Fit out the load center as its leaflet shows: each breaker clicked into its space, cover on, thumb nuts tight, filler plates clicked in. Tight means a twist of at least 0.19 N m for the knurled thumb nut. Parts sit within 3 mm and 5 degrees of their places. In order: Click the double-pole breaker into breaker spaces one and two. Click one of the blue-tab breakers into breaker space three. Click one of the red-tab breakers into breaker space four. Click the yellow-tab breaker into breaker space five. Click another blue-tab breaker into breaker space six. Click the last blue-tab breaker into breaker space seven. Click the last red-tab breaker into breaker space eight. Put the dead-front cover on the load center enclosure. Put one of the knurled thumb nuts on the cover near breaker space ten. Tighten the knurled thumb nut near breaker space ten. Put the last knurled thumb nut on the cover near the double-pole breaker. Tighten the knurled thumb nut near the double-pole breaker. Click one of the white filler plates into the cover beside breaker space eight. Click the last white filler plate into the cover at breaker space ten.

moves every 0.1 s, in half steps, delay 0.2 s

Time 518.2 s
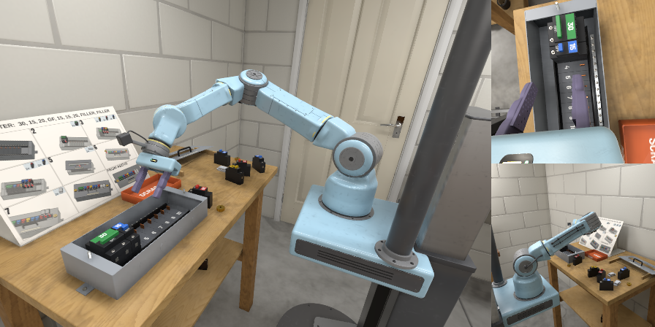C523 R443578385477573436405499532050e513520475

R550518585506488498500e552514561
R549530581506488498500e548518556
R547536577505488496500e545522551
R545536571505490496500e542520544
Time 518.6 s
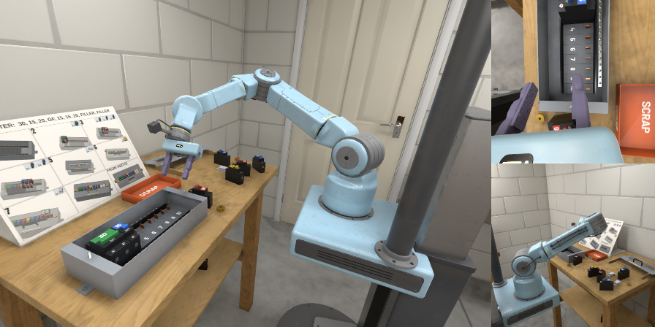C523 R454579404484576437403498523050e524522488

R536532560503490498500
R525522541503492498500
R514514527
R508506511
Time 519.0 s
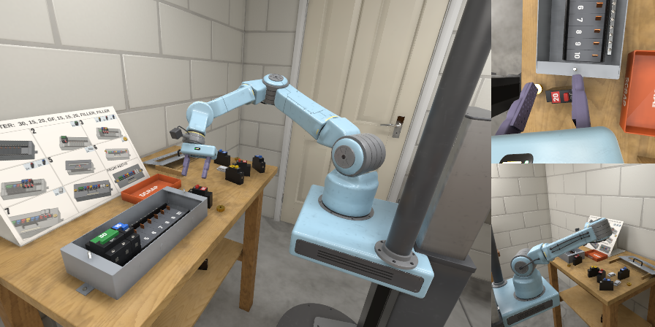C523 R463586418490578438401500516050e532526496

hold
hold
hold
R501506502
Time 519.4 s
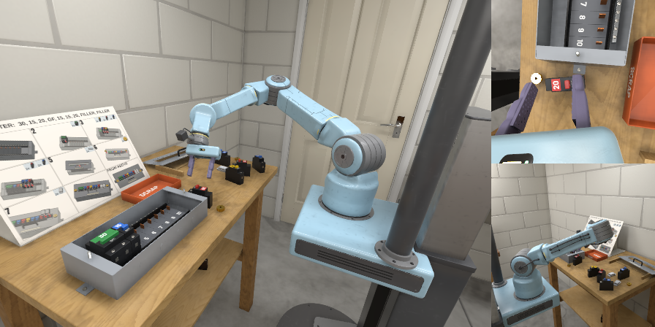C523 R464587420491579439401500515050e533526497

R500512503500504500500
R501522504500508500500
R504530505500510500500
R504536505500510500500
